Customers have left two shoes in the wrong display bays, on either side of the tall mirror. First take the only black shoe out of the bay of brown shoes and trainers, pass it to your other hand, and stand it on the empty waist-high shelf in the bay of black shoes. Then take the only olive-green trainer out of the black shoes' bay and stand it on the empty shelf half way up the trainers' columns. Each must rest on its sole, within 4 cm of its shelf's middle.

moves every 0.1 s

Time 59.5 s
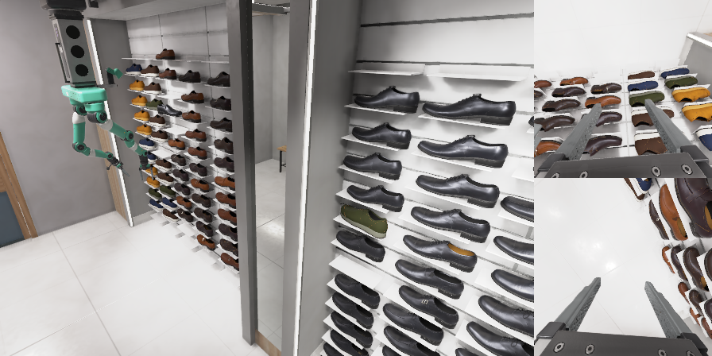C523 R234768869500600501599500513080e222656835 L178766895535588533431500572080e119679839

R500500500500500500486 L500500500500500500488
R502500505502499499500 L499501499501501499500
R505499511504497498500 L497502497504503499500
R510498522508494495500 L493502494508506498500
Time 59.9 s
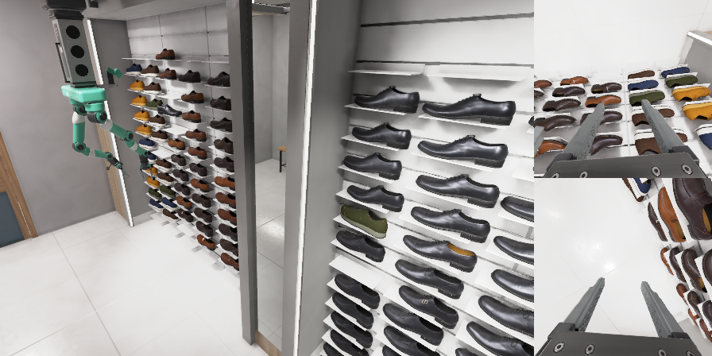C523 R235767870501600503599498514066e222656835 L177767895536587534432499573068e119679839

R514495532511490493500e493517485 L489501490513510496500
R517491541514487490500e492520481 L487498489517512495500
R519486546516485489500 L485494488520513494500
R520479548518485487500 L487488492522512494500
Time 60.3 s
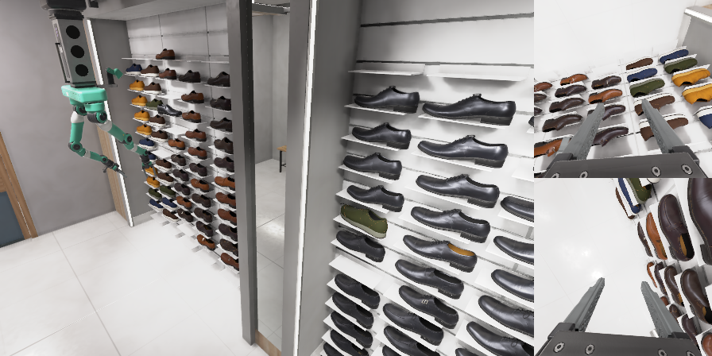C523 R240765882509598517596487525066e220661831 L174766892544579543440490580068e114677834

R520473549518485486500 L490482496524511494500
R519467548518485485500 L495475501525510493500
R519461547518486484500 L500469506525508492500
R518454546518486484500 L504466509525508492500
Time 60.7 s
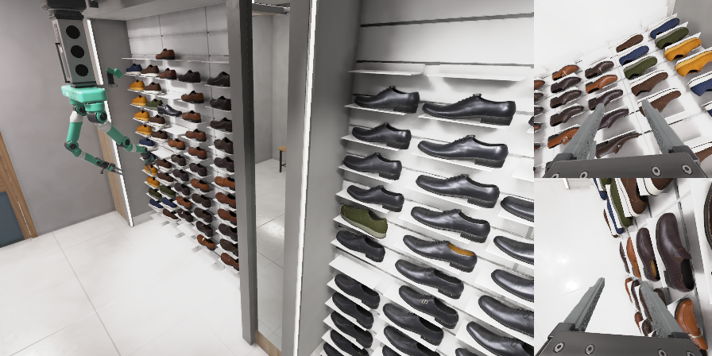C523 R246755896519591536588467535066e218666825 L172759892555563556447474581068e110674830

R518448544518487483500 L508465510525509494500
R517442543517487483500 L515466512524511496500
R516436542517488482500 L525466517524513497500e514504499
R516431541517489481500 L536464524523515498500e523507503
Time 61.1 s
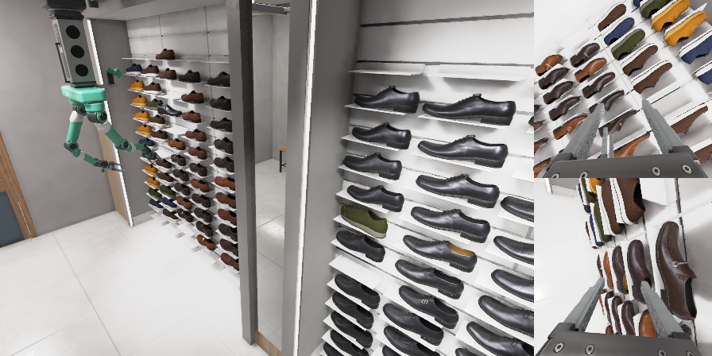C523 R251738909528579554575446539066e216669821 L177749896563545563454456577068e111674828

R515428538516490481500 L544462531522516497500e529510508
R514425536516491481500 L548459536521517498500
R512423534515492482500 L548457540520518498500
R511421531514493482500 L545456543520518500500
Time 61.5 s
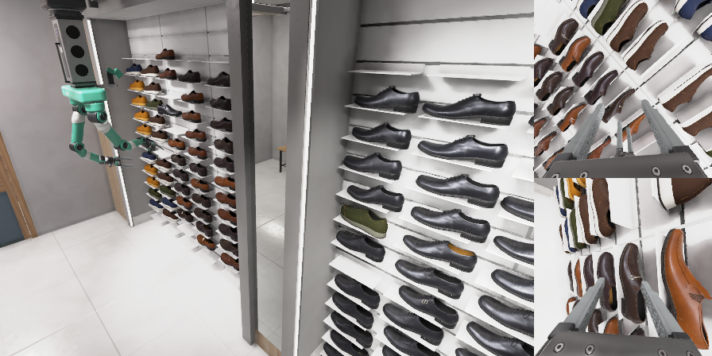C523 R255716919536563569559428535066e215670819 L191737907575529559465441573068e120677830

R510420528514493482500 L538457544520518503500
R510419525513494483500 L530458544520518505500
R509418522513495483500 L522459544521517507500
R509417520513496483500 L514459541522515507500
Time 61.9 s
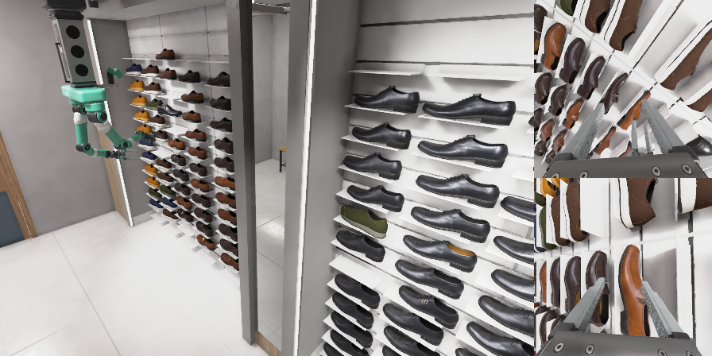C523 R258693927541547578543414528066e215670820 L200724919584521550480426564068e128680838

R507417518513497483500 L508458536523514506500
R507417515512498483500 L504457530524512505500
R506417512512499484500 L501456524524511503500
R505416509512499484500 L499456518525511502500
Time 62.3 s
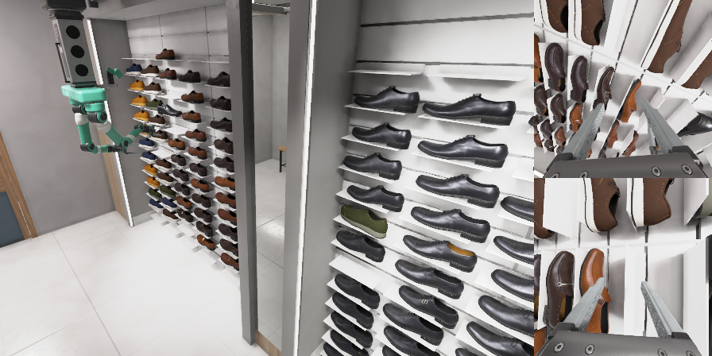C523 R260668931546529584527405518066e215668823 L202711928589514543491412546068e132681846

R504416506512500484500 L498457512525511501500
R503415503512500484500 L497460506525511501500
R502415500512501485500 L496462501525512501500
R502418497511501485500 L495466497524512502500
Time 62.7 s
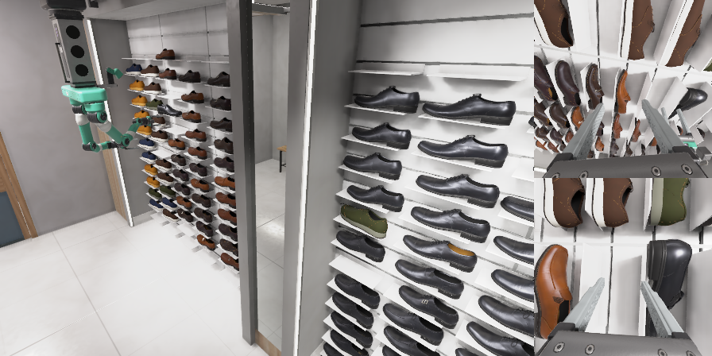C523 R261643932549512586512401507066e216665827 L201699931594505535497403523068e133682851

R501422495511502486500 L494470494523512502500
R501433494509502488500 L495476493519510502500
R500447494508502491500 L496482493515508501500
R500464495505501494500 L497488494510505501500
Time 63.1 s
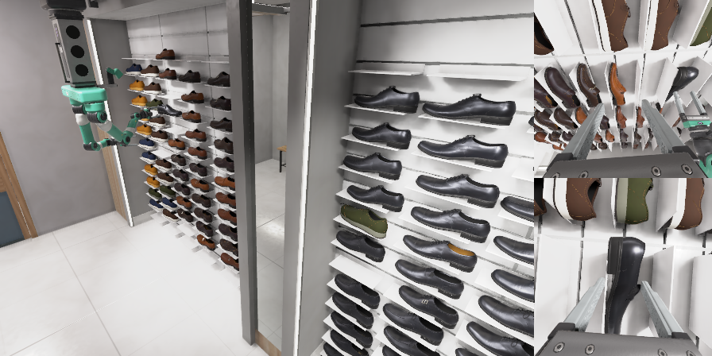C523 R261624931551498586500400498066e216662831 L199692929597501526500400503068e134682854

hold
R500491498502500498500
hold
hold
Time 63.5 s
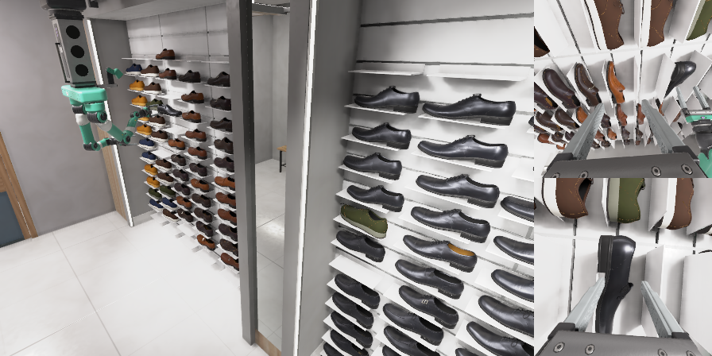C523 R261620930551495586497400496066e216661831 L199691928597500524500400500068e134682854

hold
R501501501
R505503504498500501500
R509506508497500502500
R513506512496499502500
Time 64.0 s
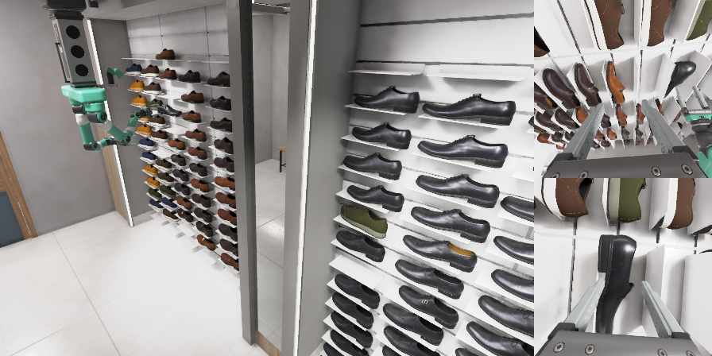C523 R262621931552496586498400496066e217661832 L199691928597500524500400500068e134682854

R513507514496499502500
R512505514
R510503514
R509501514
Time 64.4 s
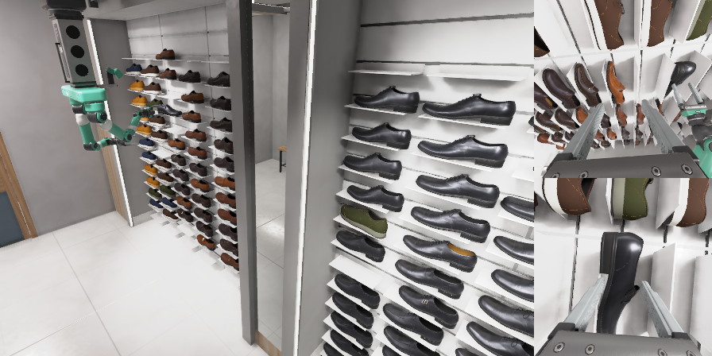C523 R266622935551500586500400500066e219658834 L199691928597500524500400500068e134682854

R508500513
hold
R503500505
hold
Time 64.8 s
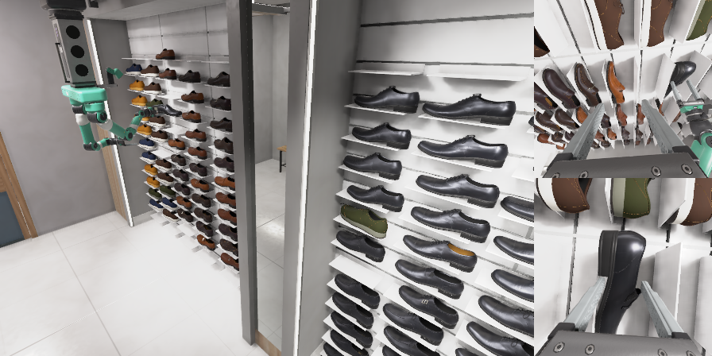C523 R268622938551500586500400500066e220655836 L199691928597500524500400500068e134682854

hold
hold
R501500503
R503500505
R504500507
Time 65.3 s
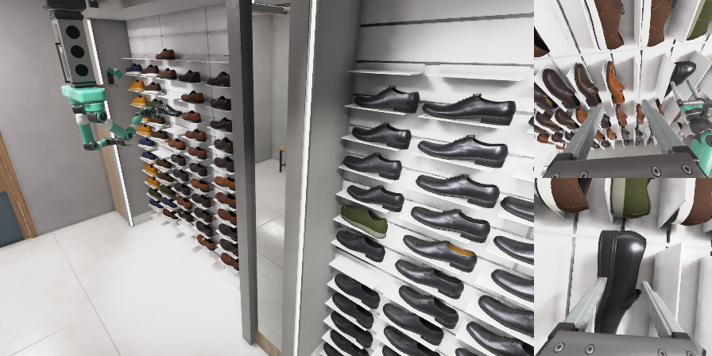C523 R268622939551500586500400500066e221655837 L199691928597500524500400500068e134682854

R505500508
R504500508500500501500
R504500508
hold
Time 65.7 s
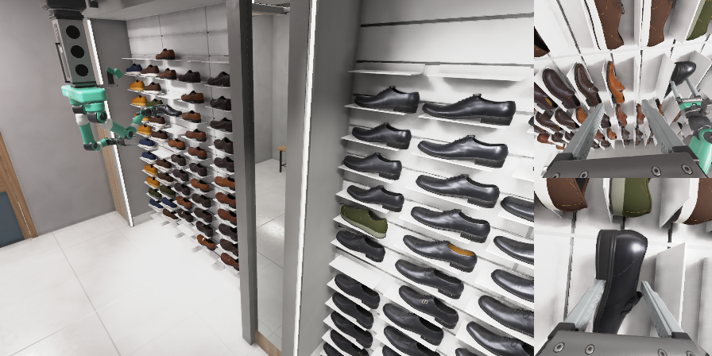C523 R270622941551500586500400500066e221653838 L199691928597500524500400500068e134682854

R502500503
hold
hold
hold
R500500500500500500460
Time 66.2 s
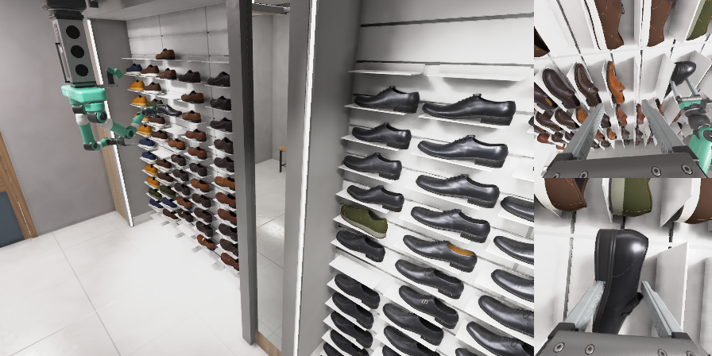C523 R270622942551500586501400500066e222652838 L199691928597500524500400500068e134682854

R500500500500500500460
R500500500500500500460
R500500500500500500460
R500499500500500499490
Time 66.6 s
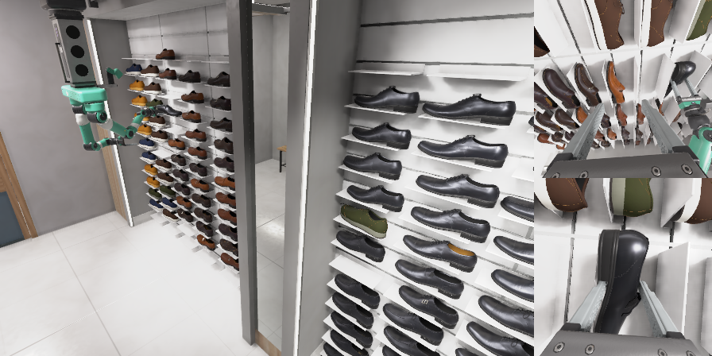C523 R270623942551501586501400500057e222652838 L199691928597500524500400500068e134682854

R500498500500500499490
R500498500500500499490
R500499500500500499490
R500499500500500500490
hold
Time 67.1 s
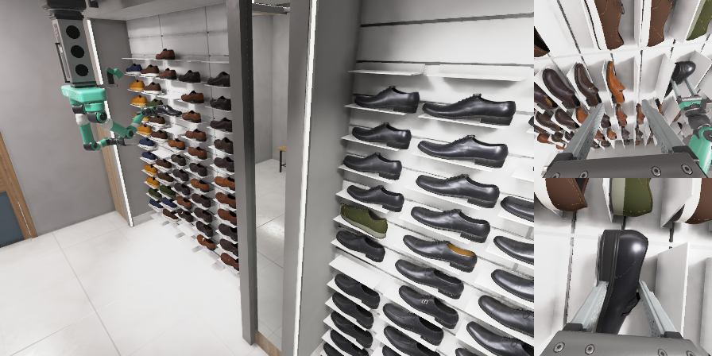C523 R270623942551501586501400500054e222652838 L199691928597500524500400500068e134682854

hold
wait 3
R500496499500500499500
R499492498500500498500
R498489497
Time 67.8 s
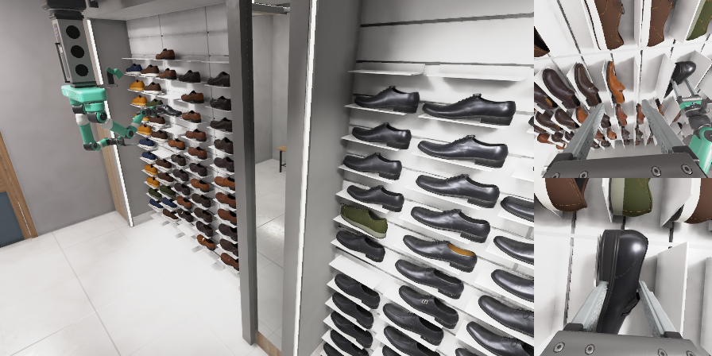C523 R270622942551501586501400500054e222652838 L199691928597500524500400500068e134682854

R498488496
R498491497501499498500
hold
hold
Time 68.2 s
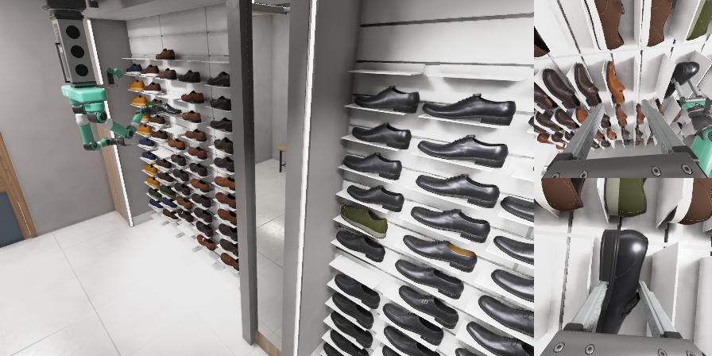C523 R269619941550500586500400500054e222652839 L199691928597500524500400500068e134682854

hold
hold
R494498495501500499500 L500500501500501500503
R487498488502500498500
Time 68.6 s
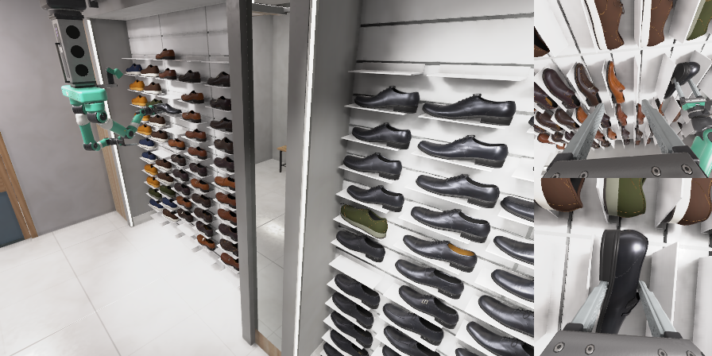C523 R269619940550499586499400499054e222652838 L199691928597500524500400500071e134682854

R476498479503500498500
R466498470504500497500 L500500500500500500500
R456500461505500497500
R450504455505499496500
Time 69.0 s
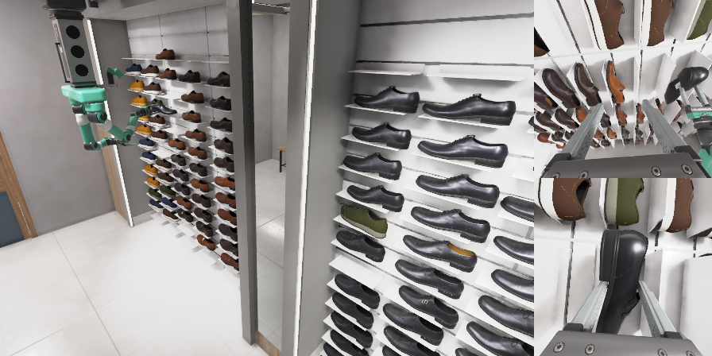C523 R259619932550495586497400496054e217659834 L199691928597500524500400500071e134682855

R447512451505498497500
R447520450504497497500
R450531452503496498500
R454542455502495498500
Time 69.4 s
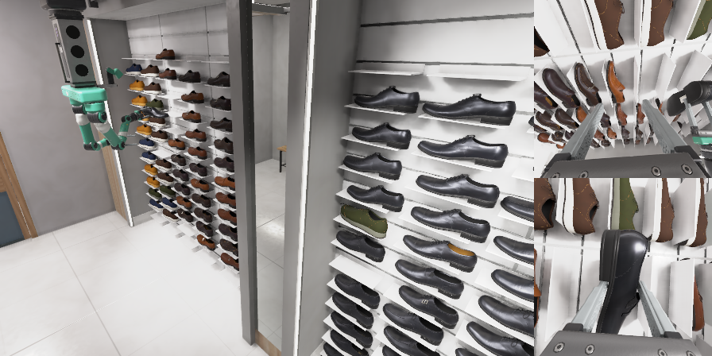C523 R243625917548491587495400492054e208670821 L199691928597500524500400500071e134682854

R459551460501494499500
R463558464501493499500
R467563469500492500500
R470567472500491499500
